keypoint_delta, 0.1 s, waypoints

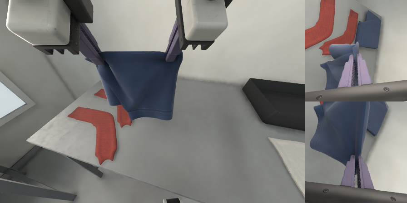R 51 101 306, -10 76 64, -7 -65 76, 7. L -148 102 284, -9 77 64, -6 -64 76, 7. Base. Head -6 43. Camera 441, 0 68 73, 100 0 0

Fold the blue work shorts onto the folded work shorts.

R500500500502503496502497503 L501500500499503496498497503 B500500569 E501500
